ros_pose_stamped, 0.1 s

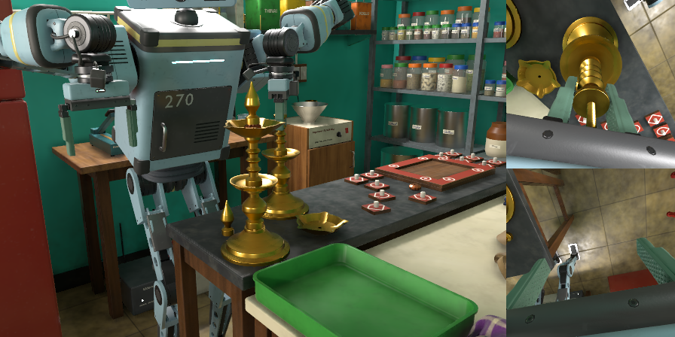R 477 -398 265, 0 0 -100, 0 -100 0, 110. L 422 88 241, 0 0 -100, -67 74 0, 35. Base. Camera 1362 -653 449, -79 55 -26, 57 82 -2
right_pose: {position: {x: 0.4773, y: -0.3981, z: 0.2647}, orientation: {x: -1.000, y: 0.000, z: -0.002, w: 0.001}}
right_gripper: {position: 0.1100}
left_pose: {position: {x: 0.4224, y: 0.0882, z: 0.2409}, orientation: {x: 0.359, y: -0.933, z: -0.001, w: 0.002}}
left_gripper: {position: 0.0348}
base: {forward: 0.0000, left: 0.0000, turn_left: 0.000}

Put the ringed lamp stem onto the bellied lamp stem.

right_pose: {position: {x: 0.4768, y: -0.3983, z: 0.2648}, orientation: {x: -1.000, y: 0.000, z: -0.002, w: 0.001}}
left_pose: {position: {x: 0.4213, y: 0.0881, z: 0.2420}, orientation: {x: 0.126, y: -0.992, z: -0.002, w: 0.006}}
left_gripper: {position: 0.0249}
base: {forward: -0.0001, left: 0.0001, turn_left: 0.000}
